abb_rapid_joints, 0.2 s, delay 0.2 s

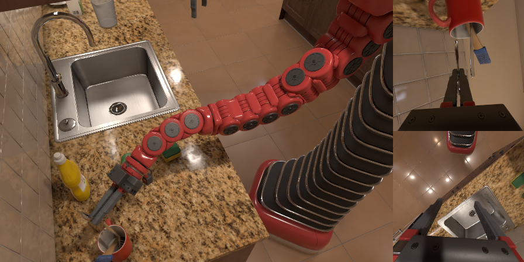R joints 27 37 -28 5 19 -40 37, 632 5 1249, 0 0 -100, 0 100 0, 80. L joints 49 16 -6 12 -63 -14 57, 565 779 1099, 22 93 -30, -97 24 6, 5. Torso joints 841. Camera 226 909 1784, 26 -56 -79, -91 -42 0
T_ROB_R: MoveAbsJ [26.8,36.8,-28.0,4.8,19.4,-39.8,37.2], vmax, fine, tool0;
T_ROB_R: g_MoveTo 80.0;
T_ROB_L: MoveAbsJ [48.6,16.3,-5.5,11.6,-63.3,-14.1,56.6], vmax, fine, tool0;
T_ROB_L: g_MoveTo 4.6;
Set_torso [841.2];

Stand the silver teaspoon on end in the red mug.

T_ROB_L: MoveAbsJ [41.7,16.8,-0.4,8.4,-69.8,-12.2,73.7], vmax, fine, tool0;
T_ROB_L: g_MoveTo 0.0;
